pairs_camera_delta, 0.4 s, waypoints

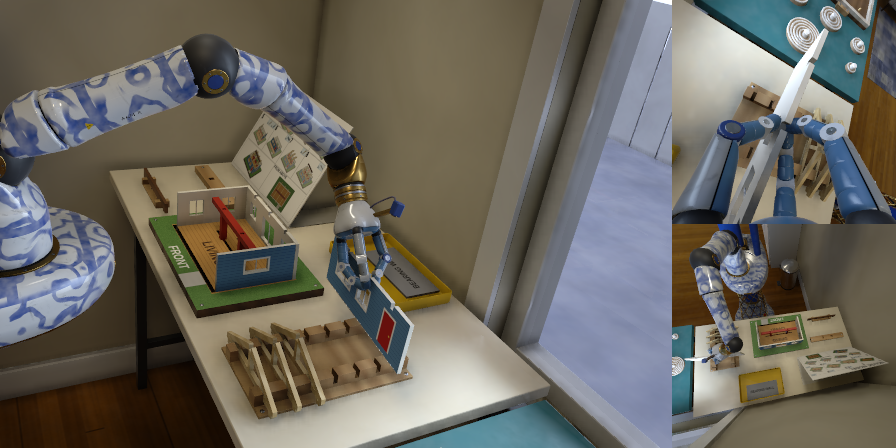R 57 106 1178, 18 97 -19, -89 7 -45, 3, tips 0 -12 146, 6 6 143, -5 6 144. Base. Camera 764, 13 -88 -46

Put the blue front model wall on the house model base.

position x=-36 y=-78 z=-7 rotation rx=+0.2 ry=-0.5 rz=-0.3 grip=+6 thumb thumb_x=+0 thumb_y=+20 thumb_z=-12 index index_x=-18 index_y=-14 index_z=-15 middle middle_x=+19 middle_y=-14 middle_z=-16 | base forward=+0 left=+0 turn_left=+0.0
